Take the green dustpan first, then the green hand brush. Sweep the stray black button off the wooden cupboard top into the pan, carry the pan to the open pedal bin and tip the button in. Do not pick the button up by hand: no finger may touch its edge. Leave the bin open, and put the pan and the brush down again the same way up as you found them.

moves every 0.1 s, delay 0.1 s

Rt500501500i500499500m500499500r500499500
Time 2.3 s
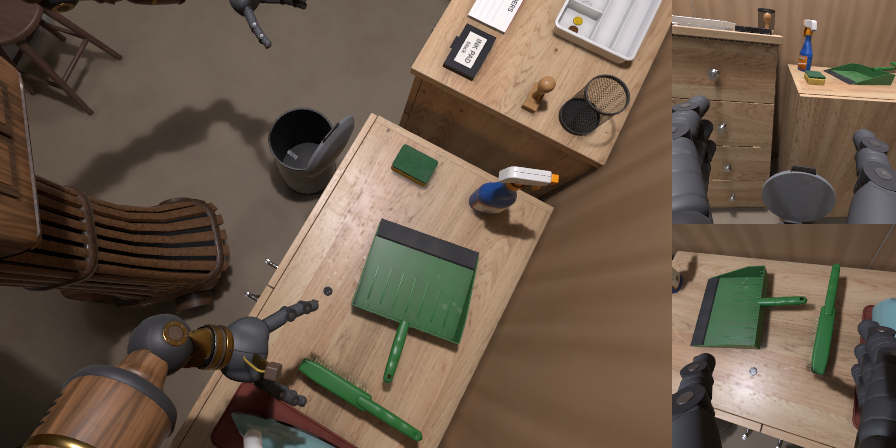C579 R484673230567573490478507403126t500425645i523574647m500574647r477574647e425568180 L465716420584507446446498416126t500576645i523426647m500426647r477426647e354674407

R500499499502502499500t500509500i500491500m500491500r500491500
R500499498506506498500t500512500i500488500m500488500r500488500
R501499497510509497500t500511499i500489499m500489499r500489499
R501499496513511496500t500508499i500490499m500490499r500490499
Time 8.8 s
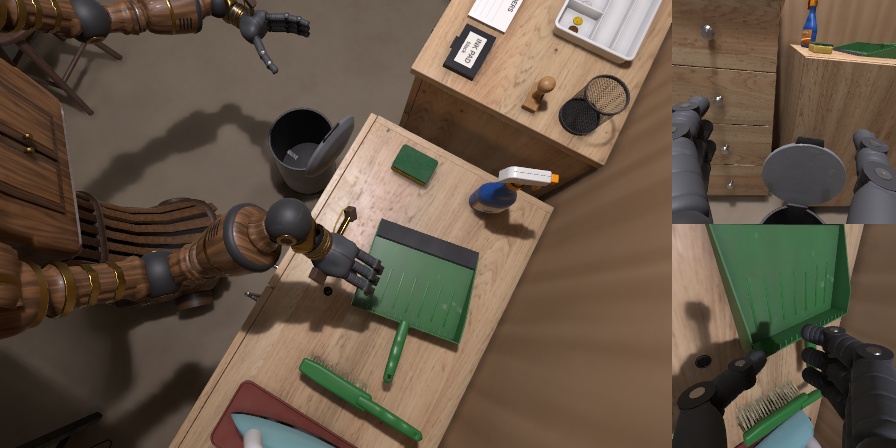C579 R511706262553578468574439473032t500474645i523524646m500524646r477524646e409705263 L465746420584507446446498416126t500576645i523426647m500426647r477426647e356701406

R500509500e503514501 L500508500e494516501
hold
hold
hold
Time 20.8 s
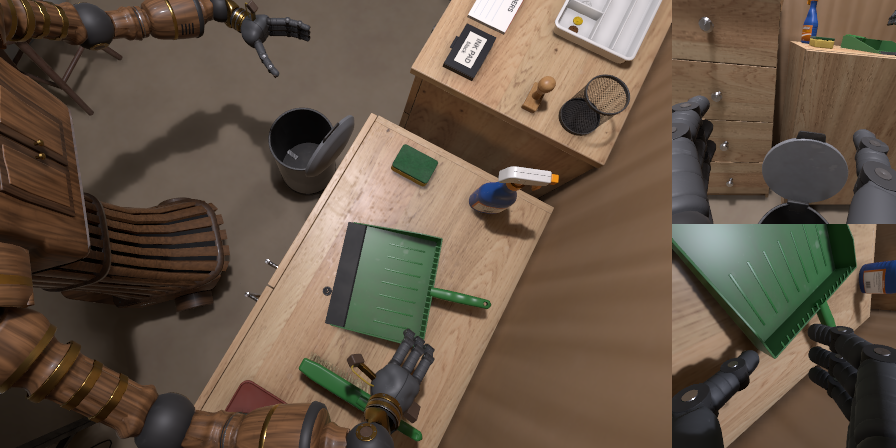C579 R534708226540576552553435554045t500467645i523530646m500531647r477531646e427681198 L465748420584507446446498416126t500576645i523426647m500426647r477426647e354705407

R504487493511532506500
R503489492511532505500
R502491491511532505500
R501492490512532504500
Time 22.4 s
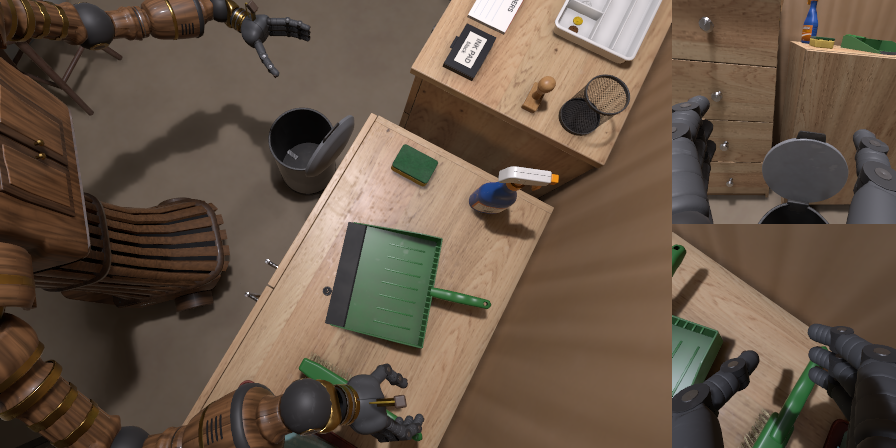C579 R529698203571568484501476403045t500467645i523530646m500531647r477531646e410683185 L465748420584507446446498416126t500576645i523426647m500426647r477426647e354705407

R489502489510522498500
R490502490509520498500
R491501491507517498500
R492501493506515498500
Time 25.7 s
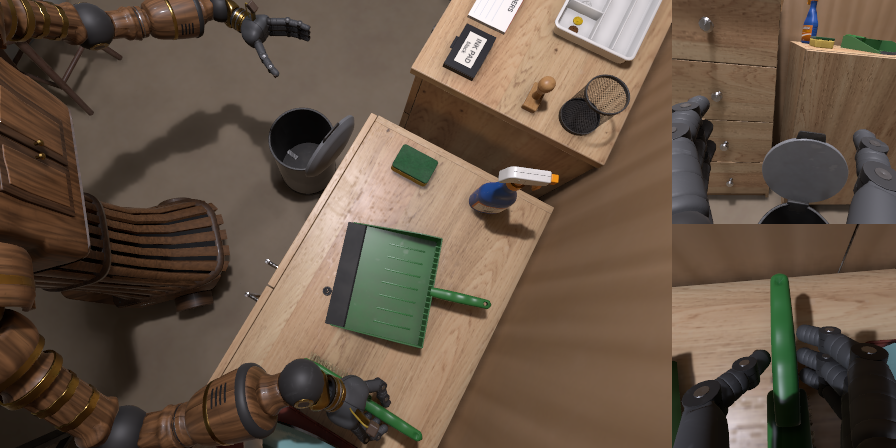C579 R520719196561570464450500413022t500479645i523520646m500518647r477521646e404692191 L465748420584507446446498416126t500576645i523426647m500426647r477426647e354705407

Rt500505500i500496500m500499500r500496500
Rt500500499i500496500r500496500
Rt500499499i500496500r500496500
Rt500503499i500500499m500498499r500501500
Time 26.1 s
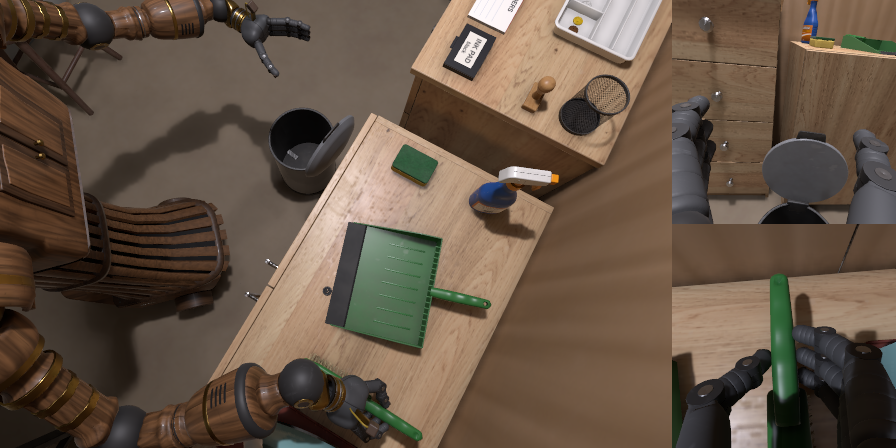C579 R520718196561570464450500413020t500480645i523516647m500518647r477517646e404692191 L465748420584507446446498416126t500576645i523426647m500426647r477426647e354705407

Rt500515495i500496498m500492497r500496498
Rt500525489i500490496m500487495r500491496
Rt500530484i500485494m500483493r500485494
Rm500482493
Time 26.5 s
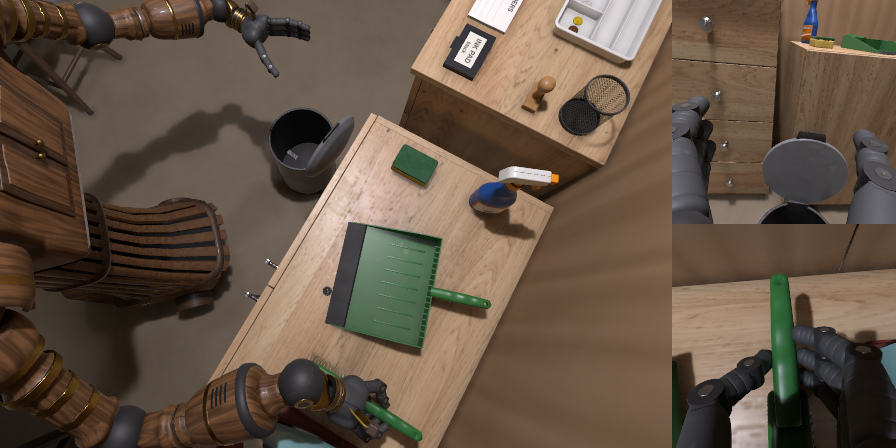C579 R520719196561570464450500413016t500483644i523516646m500517647r477516646e404692191 L465748420584507446446498416126t500576645i523426647m500426647r477426647e354705407

Rt500527485
Rt500527486i500488496m500481493r500485494
hold
hold
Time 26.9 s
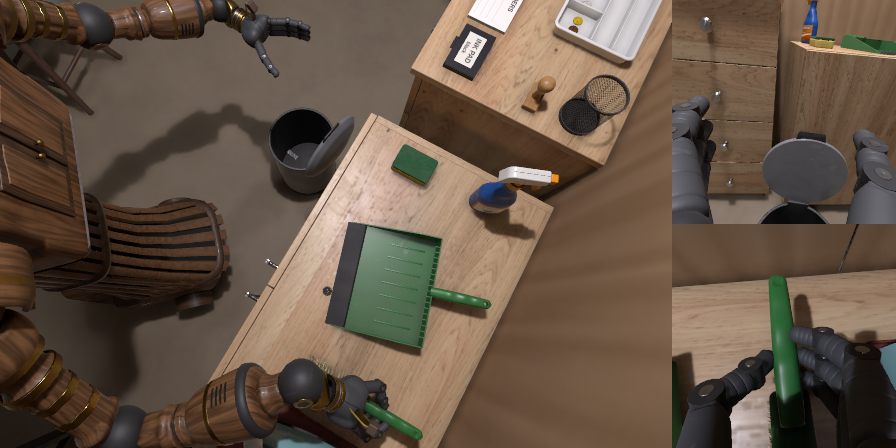C579 R520719196562570464450500413015t500484644i523514645m500518647r477516646e404692191 L465748420584507446446498416126t500576645i523426647m500426647r477426647e354705407

R499487500
R499475500
R500468501501499501500
R499469505501497502500 L499500500
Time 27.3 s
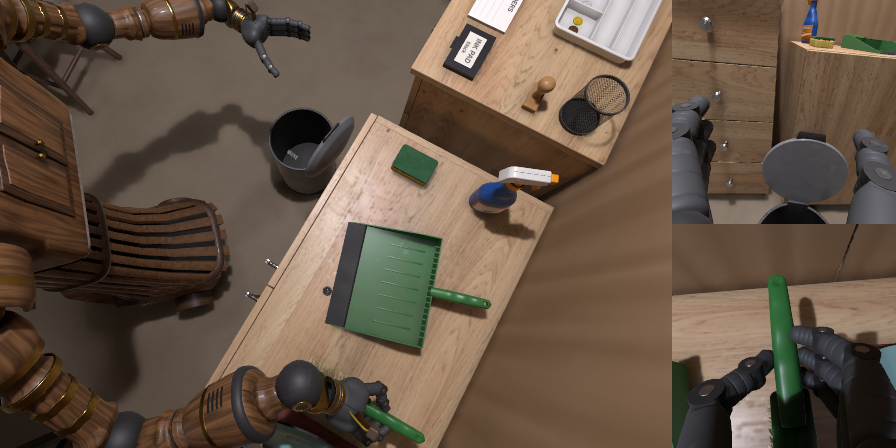C579 R520710196562570465450500413015t500485644i523514645m500518647r477516646e405689188 L465748420584507446446498416126t500576645i523426647m500426647r477426647e354705407

R498476514500491503500
R497486523501486504500m500480492
R496491529502484504500
R495492532502483504500
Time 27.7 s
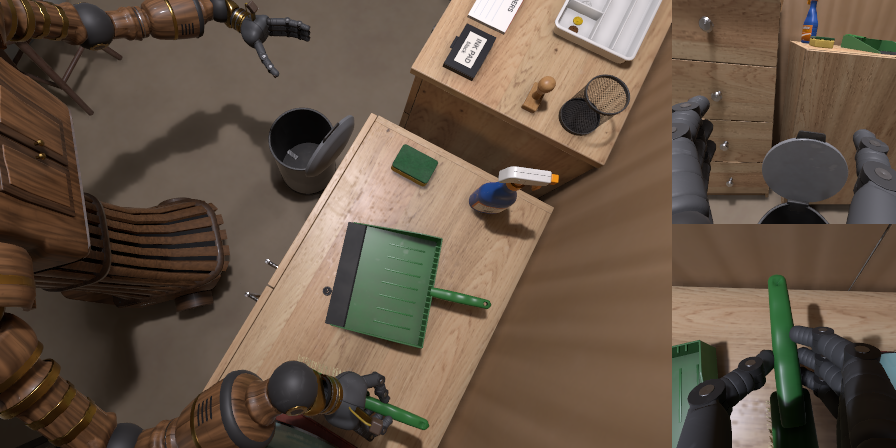C579 R519704203564573475464499407015t500485644i523514645m500518647r477516646e407685186 L465748420584507446446498416126t500576645i523426647m500426647r477426647e354706407

R493494534502482504500
R492496535502482504500
R492497536502482504500
R491498536503482504500
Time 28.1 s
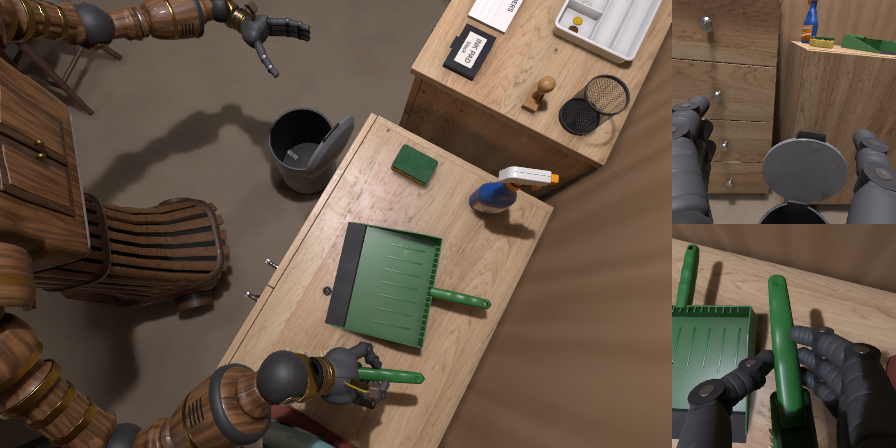C579 R516702221564577496493500400015t500485644i523514645m500518647r477516646e407686186 L465748420584507446446498416126t500576645i523426647m500426647r477426647e354706407

R490499537503482504500
R489499537503483503500
R489499536503483503500t500526487m500479491r500483493
R488500535503482503500
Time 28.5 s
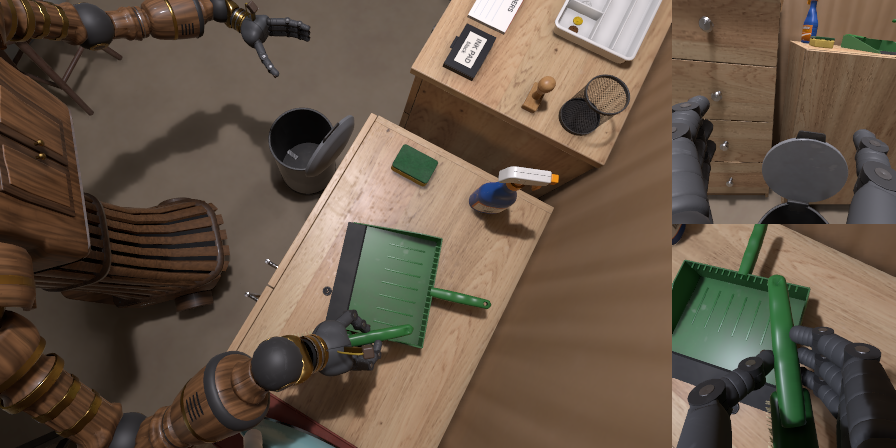C579 R511702237559579515520504402015t500485644i523514645m500518647r477516646e408690191 L465748420584507446446498416126t500576645i523426647m500426647r477426647e354706407

R488501535504482503500
R487501535504482503500
R487501534504482502500
R486501533504482502500
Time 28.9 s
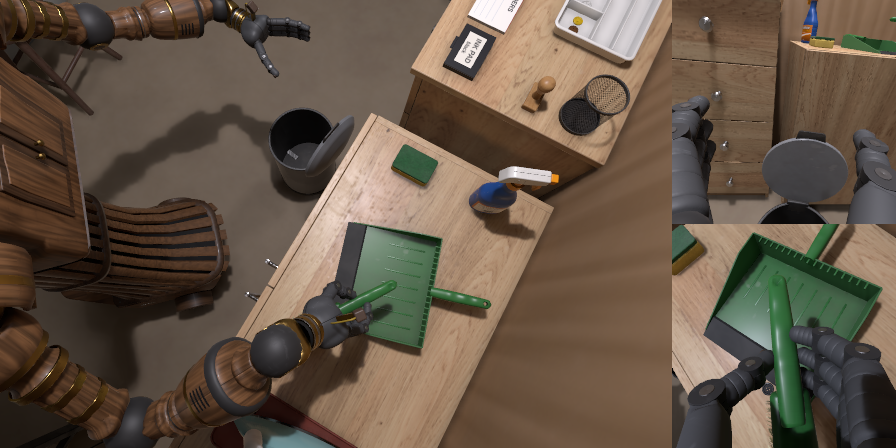C579 R506703253550579535545510411015t500484644i523514645m500518647r477516646e409694196 L465748420584507446446498416126t500576645i523426647m500426647r477426647e354706407

R486502533504482502500
R486502532504483502500
R486502531504483502500
R486503530504482502500
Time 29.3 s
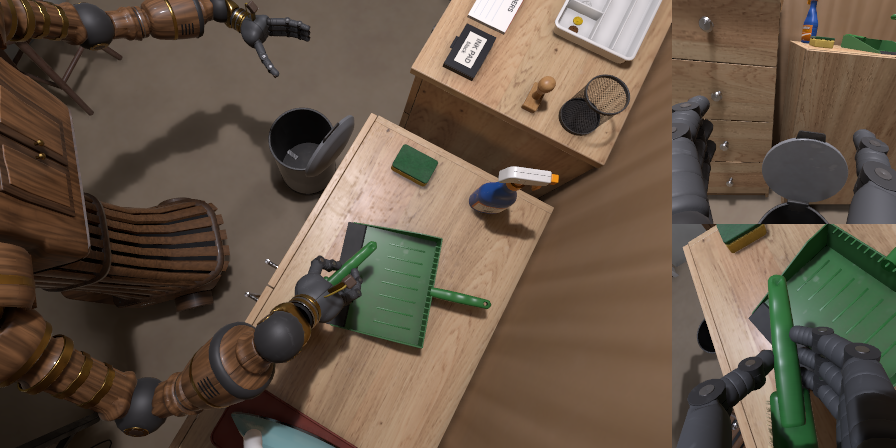C579 R499704268537577551567517427015t500484644i523514645m500518647r477516646e410699205 L465748420584507446446498416126t500576645i523426647m500426647r477426647e354706407

R486504528504482502500
R486504527504483501500
R487504525504483501500
R488504524504483501500
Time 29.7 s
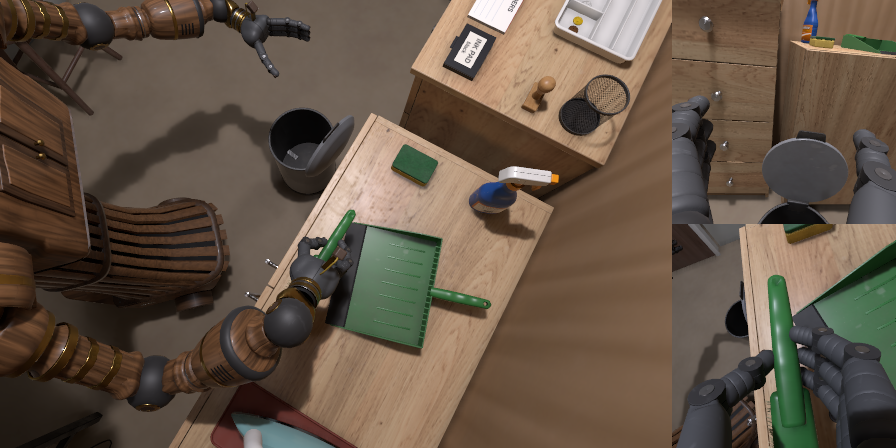C579 R493706280520574564583522449015t500485644i523514645m500518647r477516646e411703214 L465748420584507446446498416126t500576645i523426647m500426647r477426647e354706407

R489505521504484501500
R491506517504486501500t500525488i500489497m500478490
R493506513503488501500
R495507510502490501500
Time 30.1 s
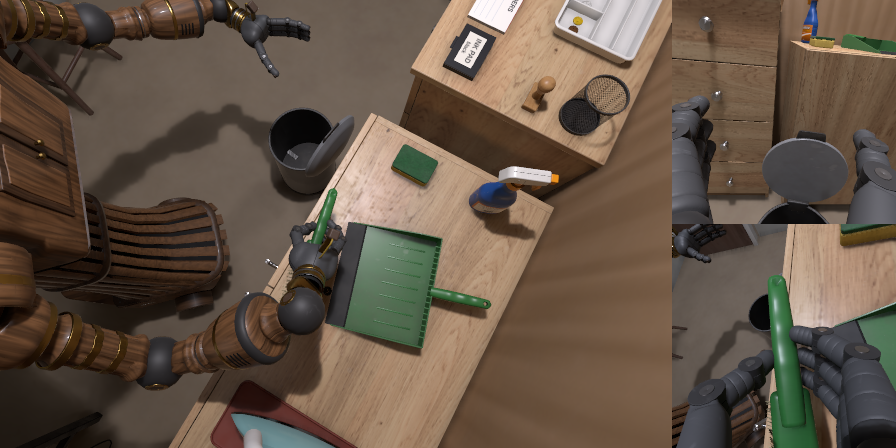C579 R489709288505570572592525469015t500484644i523514646m500518647r477516646e413705222 L465748420584507446446498416126t500576645i523426647m500426647r477426647e354706407

R500514505501494501500
R504520501
R505522499499500500500
R504519498
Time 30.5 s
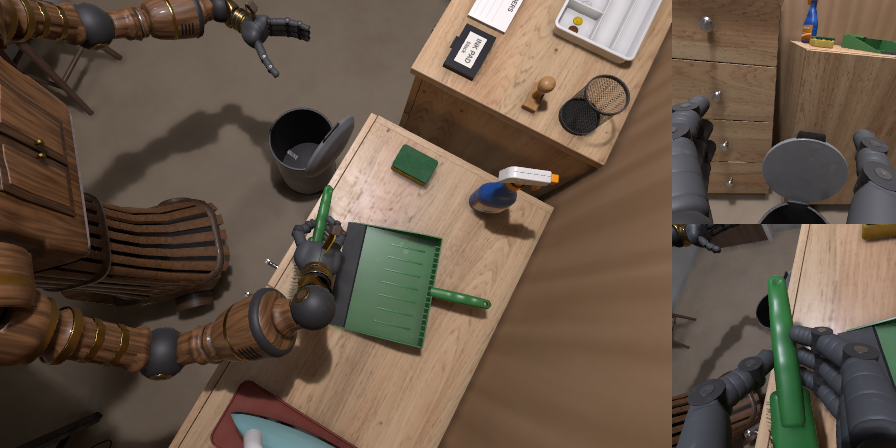C579 R490717290500569573593526475015t500484644i523514646m500518647r477516646e412707225 L465748420584507446446498416126t500576645i523426647m500426647r477426647e354706407

R502511498
hold
hold
hold
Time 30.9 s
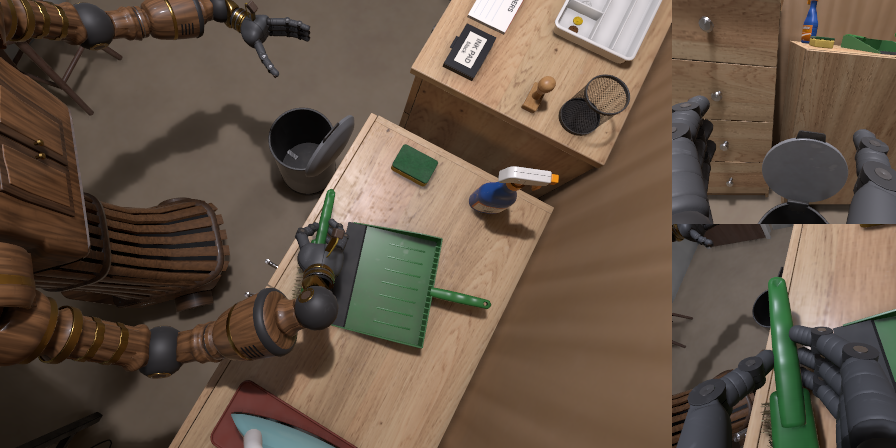C579 R490720289500569572593526475015t500484644i523514646m500518647r477516646e412707225 L465748420584507446446498416126t500576645i523426647m500426647r477426647e354705407

R527500493
R554499487
R563495486
R560492486
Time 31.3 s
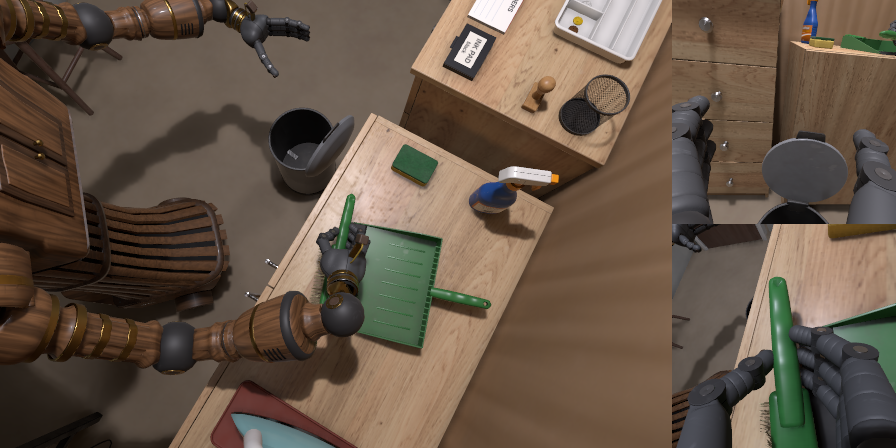C579 R505720286500569573593526475015t500484644i523514646m500517647r477515646e421702228 L465748420584507446446498416126t500576645i523426647m500426647r477426647e354706407

R552492487
R545495489
R529494493498501497500
R509487498498500495500
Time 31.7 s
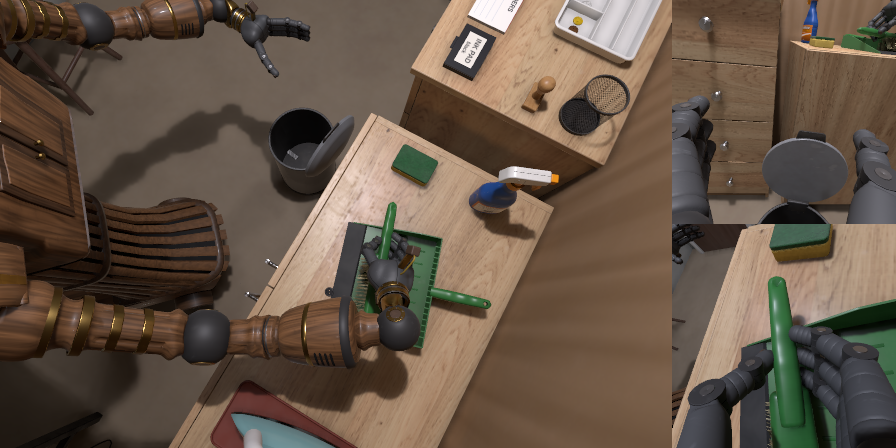C579 R527717281500569573593526475015t500484644i523514646m500517647r477516646e440687234 L465748420584507446446498416126t500576645i523426647m500426647r477426647e354706407

R495480501497500492500
R490473502497501490500
R490472502497501489500
R491474502497500490500
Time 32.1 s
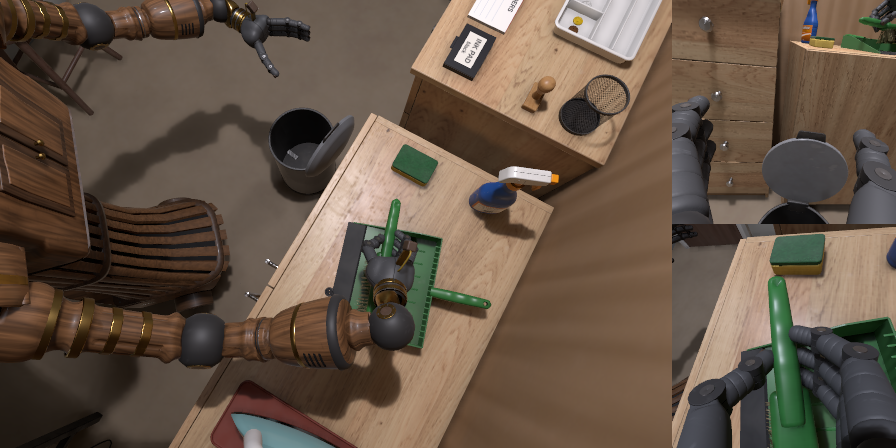C579 R525707281511571570596511474015t500484644i523514646m500517647r477516646e437690231 L465748420584507446446498416126t500576645i523426647m500426647r477426647e354705407

R492478502497500492500
R492481502498500493500
R494486501499499495500
hold
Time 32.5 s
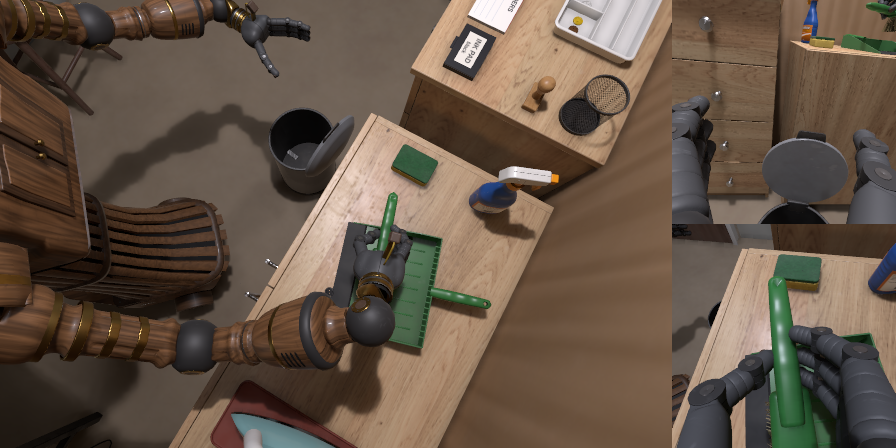C579 R522700282519571568596500473015t500484644i523514646m500517647r477516646e434692229 L465748420584507446446498416126t500576645i523426647m500426647r477426647e354706407

hold
hold
R498499501
R488502503500500501500
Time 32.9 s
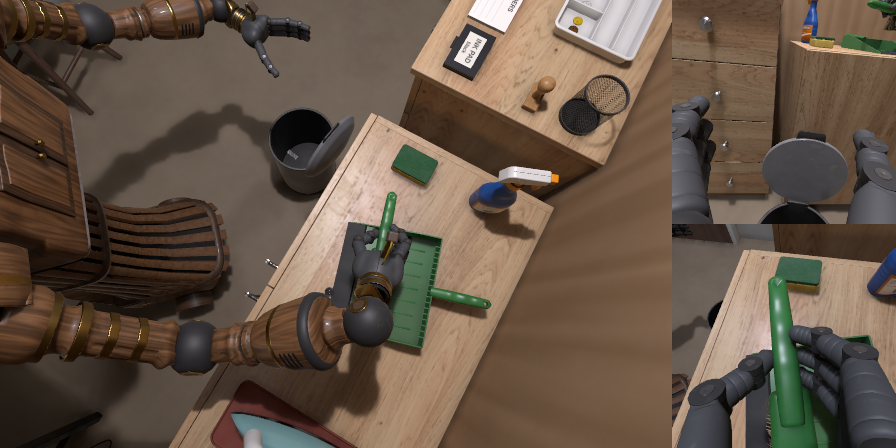C579 R522699282518571568597500474015t500484644i523514646m500517647r477516646e434692229 L465748420584507446446498416126t500576645i523426647m500426647r477426647e354706407

R476506505500500502500
R466510507500500503500
R459511509500500504500t500525488m500478489r500483492
R456512509500500505500
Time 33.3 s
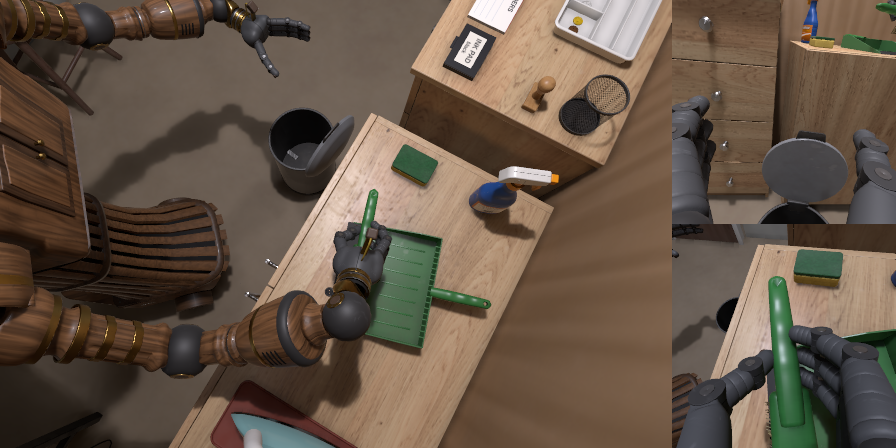C579 R510703285516571569596503474015t500484644i523514646m500517647r477516646e427697227 L465748420584507446446498416126t500576645i523426647m500426647r477426647e354706407

R457513509501500504500
R461513508501500504500
R467513506500500504500
R478517503500500503500
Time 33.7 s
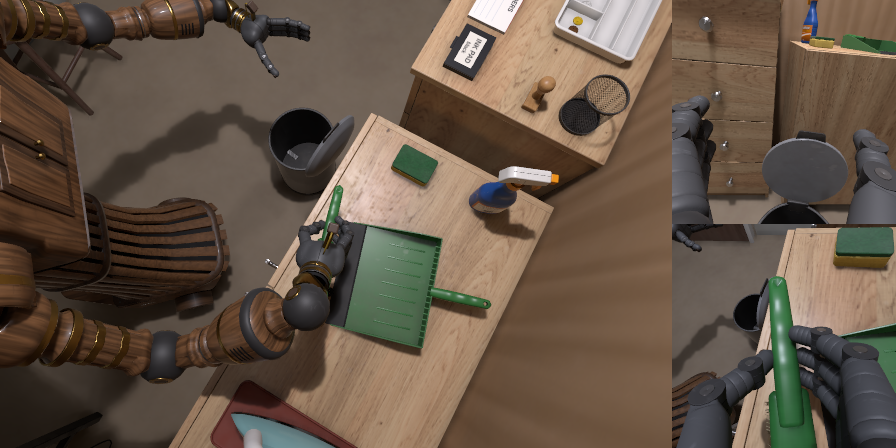C579 R493709288513571570596509473015t500484644i523513646m500517647r477515646e414705223 L465748420584507446446498416126t500576645i523426647m500426647r477426647e354706407

R488521502
R495522501500500501500
R499520500
R500512499
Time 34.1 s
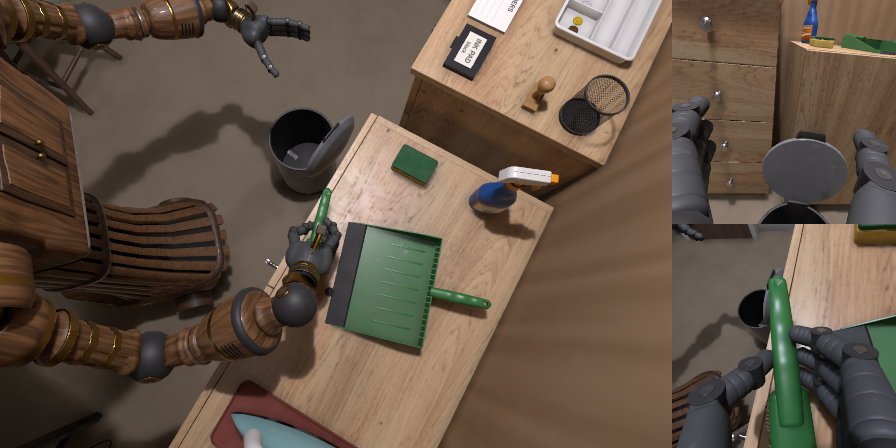C579 R488719289511570570596511473015t500484644i523513646m500517647r477515646e406709223 L465748420584507446446498416126t500576645i523426647m500426647r477426647e354706407

hold
Rr500486494
hold
R505502497
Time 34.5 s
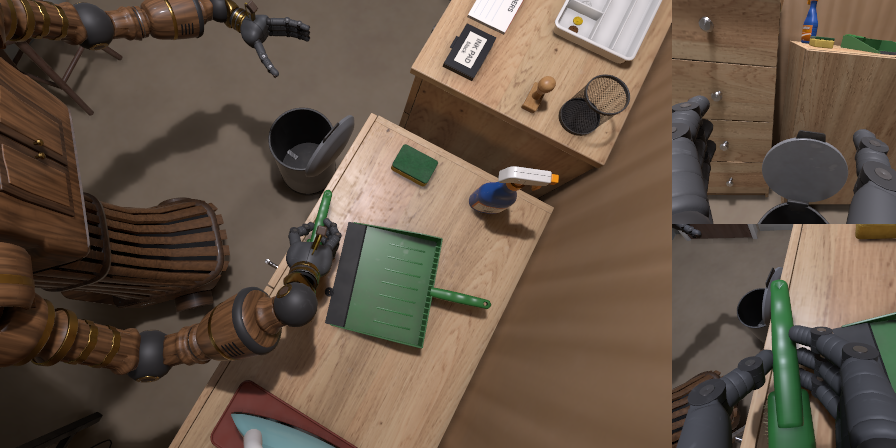C579 R488720289512570570596511473015t500484644i523514646m500517646r477514645e405709223 L465748420584507446446498416126t500576645i523426647m500426647r477426647e354705407

R531502491
R559501484
R570495483
R566490484
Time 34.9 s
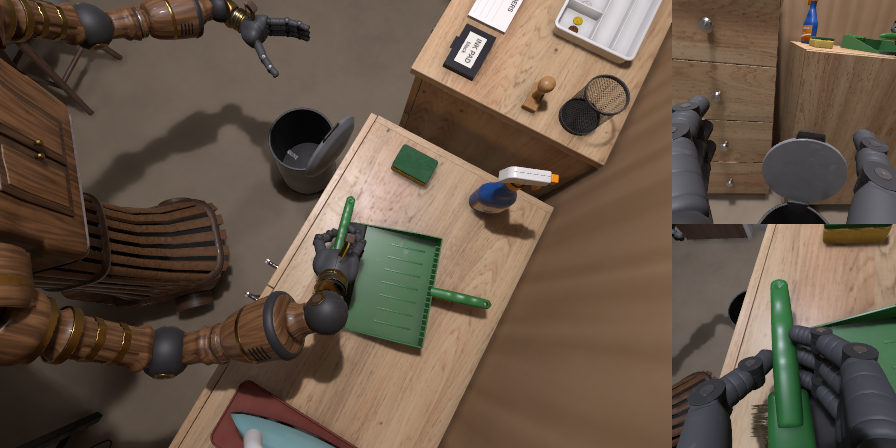C579 R505720285511570570596512473015t500484644i523513646m500517646r477514645e415705225 L465748420584507446446498416126t500576645i523426647m500426647r477426647e354706407

R554490486
R542494489
R524493494498501498500
R506487498498501495500
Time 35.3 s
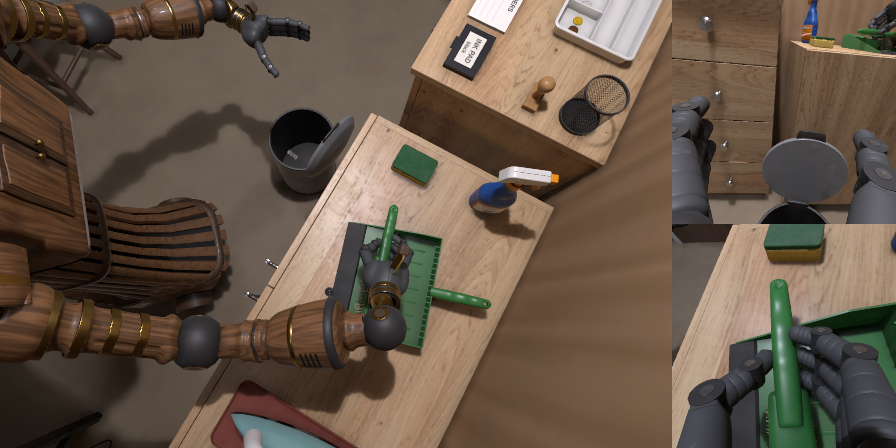C579 R527717280511571570596511473015t500484644i523513646m500517646r477514645e436690232 L465748420584507446446498416126t500576645i523426647m500426647r477426647e354706407

R495480501497500493500
R491475501497500492500
R491474502497501492500
R491477502498500492500
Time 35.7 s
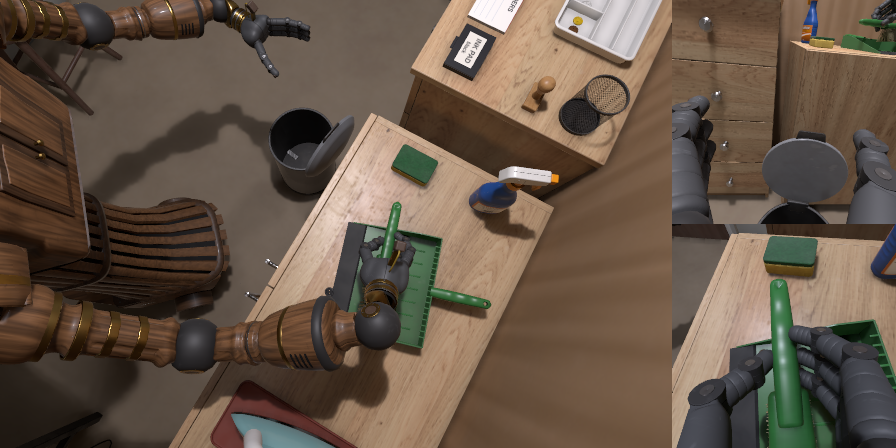C579 R525708280520571567596499472015t500484644i523513646m500517646r477514645e433693229 L465748420584507446446498416126t500576645i523426647m500426647r477426647e354705407

R493479502498500493500
R494482502498500495500
R496487501499500497500
R498494500
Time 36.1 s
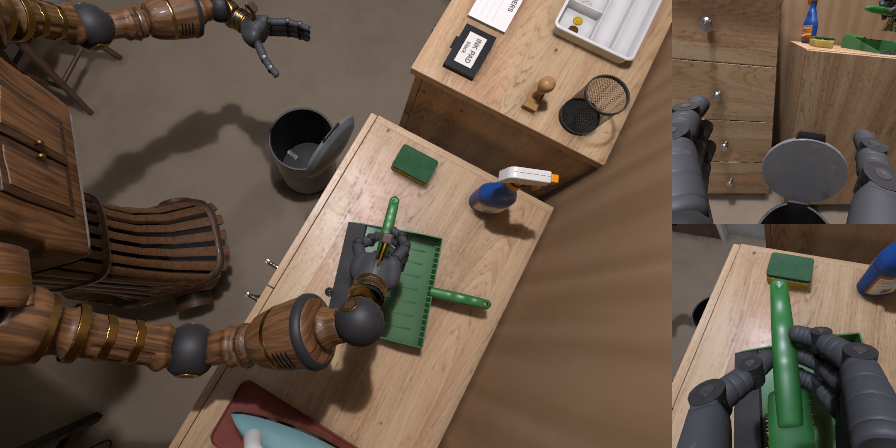C579 R523701281526570566596491472015t500484644i523513646m500517646r477514645e431694227 L465748420584507446446498416126t500576645i523426647m500426647r477426647e354706407

hold
hold
R489502504501499502500
R477506508503499504500
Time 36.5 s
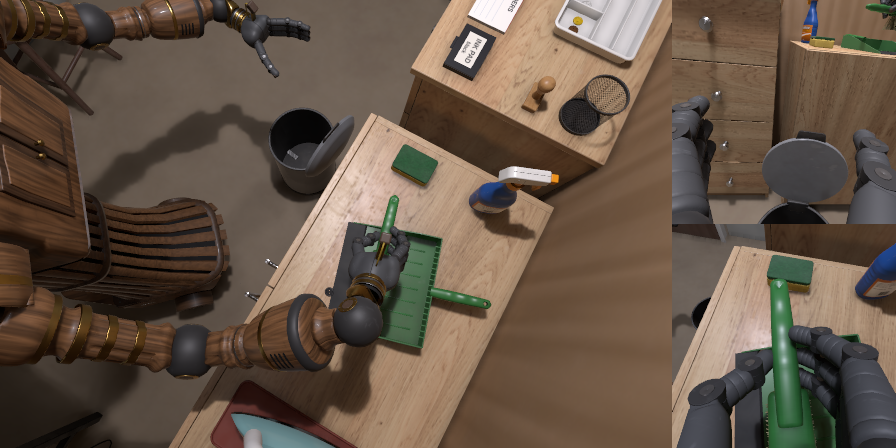C579 R522700281526570567596491473015t500484644i523513646m500517646r477514645e431694227 L465748420584507446446498416126t500576645i523426647m500426647r477426647e354706407

R469509511504500506500
R465509513505500507500
R462510514506499508500
R461511514506499509500
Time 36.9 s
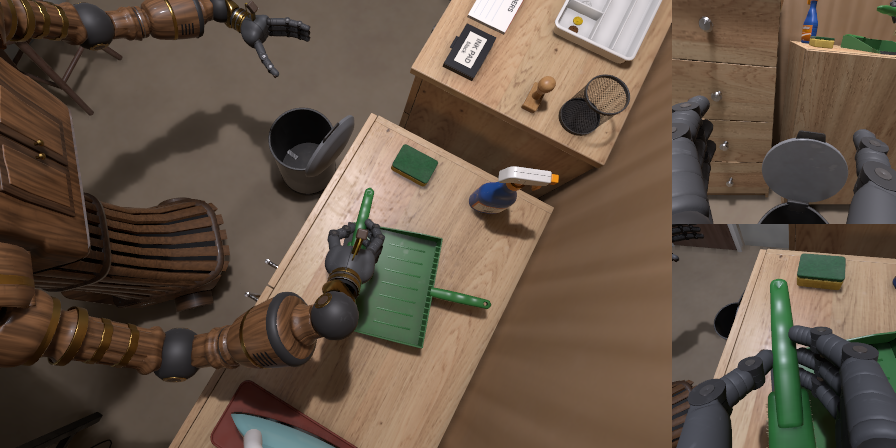C579 R506705287518566573596504473015t500484644i523513646m500517646r477514645e420702224 L465748420584507446446498416126t500576645i523426647m500426647r477426647e354706407

R464511512506499509500
R469512510505500507500
R479515507503500505500
R488519504502500504500
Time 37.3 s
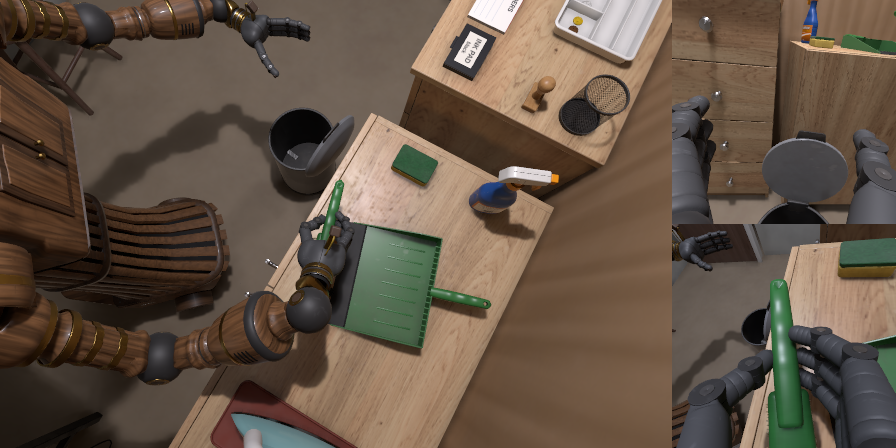C579 R493711292511562578595516474015t500484644i523513646m500517646r477514645e410707222 L465748420584507446446498416126t500576645i523426647m500426647r477426647e354706407

R495520501
R499518500
R500511499
hold
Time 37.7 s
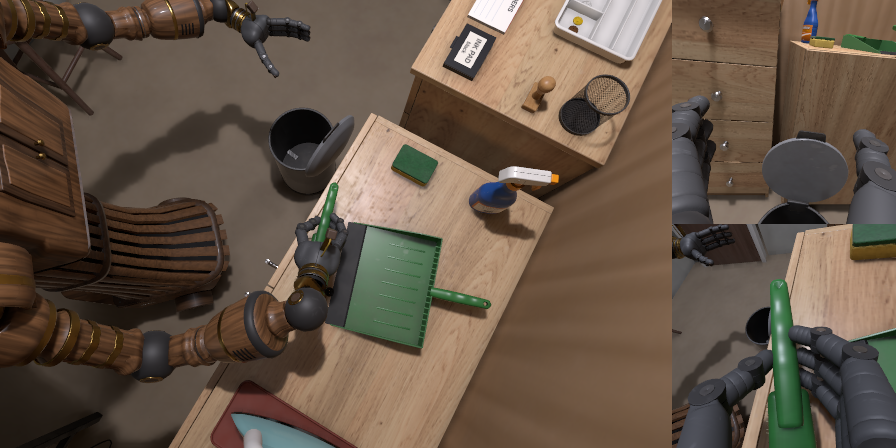C579 R491718292510561578595518474015t500484644i523513646m500517646r477514645e407708223 L465748420584507446446498416126t500576645i523426647m500426647r477426647e354706407

Rt500525489i500489496m500477489r500487495
hold
R504500499
R528501493
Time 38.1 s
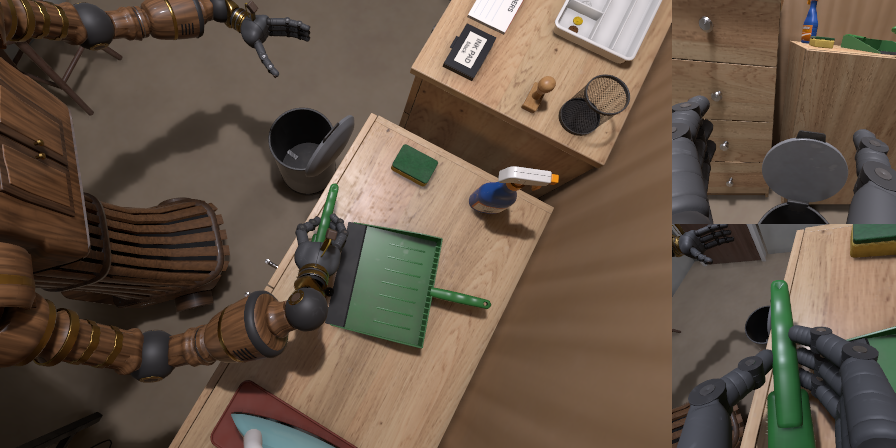C579 R492719292510562578595518474015t500484645i523513646m500517646r477514645e407709223 L465748420584507446446498416126t500576645i523426647m500426647r477426647e354705407

R554501487
R565497485
R563494486
R553494487
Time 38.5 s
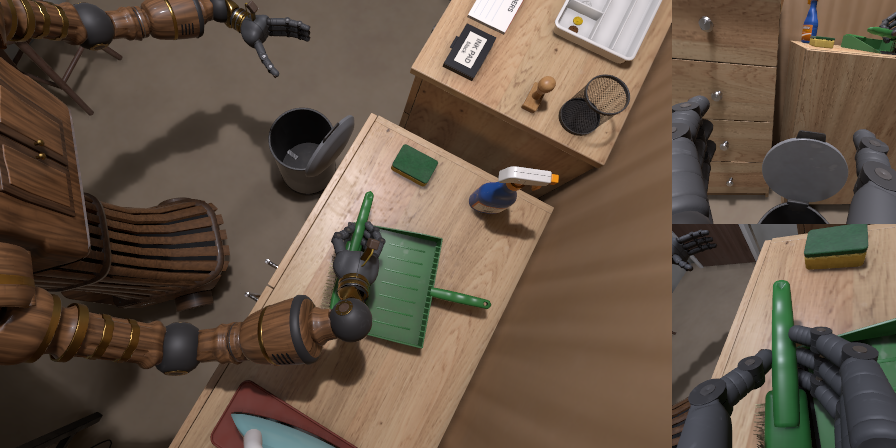C579 R514718287509561578595518474016t500483645i523513646m500516646r477512645e423701228 L465748420584507446446498416126t500576645i523426647m500426647r477426647e354706407

R541495489500500499500
R521492495499500496500
R502486500497501494500
R492480502496501492500
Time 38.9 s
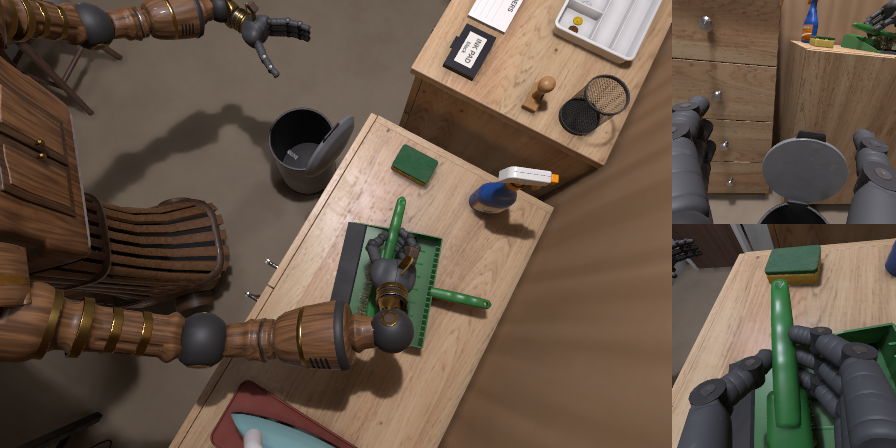C579 R528715284512562578596514474015t500483645i523513646m500517646r477513646e436690232 L466748420584507446446498416126t500576645i523426647m500426647r477426647e354706407

R489475503495500490500
R489476503495500490500
R490478503496500491500
R492481502497500492500
